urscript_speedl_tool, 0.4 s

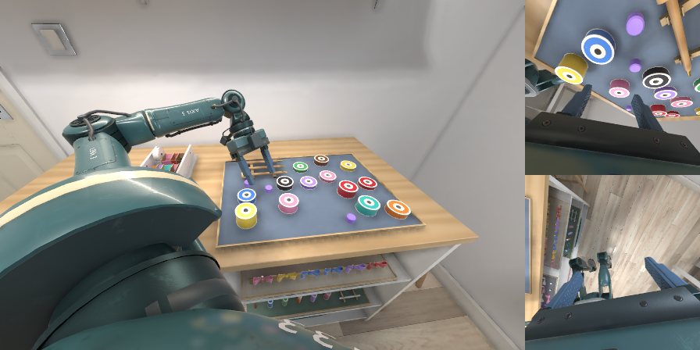R 458 78 -78, 0 100 0, 66 0 -75, 110. L -3 307 408, 38 83 -40, 71 1 70, 72. Base. Head 49 37. Camera 1185, 0 60 80, 100 0 0

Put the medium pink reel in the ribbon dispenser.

speedl(in_tool([0.000, 0.000, 0.000, 0.00, 0.00, 0.00]), a=5) # right
rq_move(0) # right
speedl(in_tool([-0.094, 0.059, 0.128, 0.23, -0.50, 0.24]), a=5) # left
rq_move(89) # left
set_base([0.000, 0.000, 0.000])
set_head([0.00, 0.00])
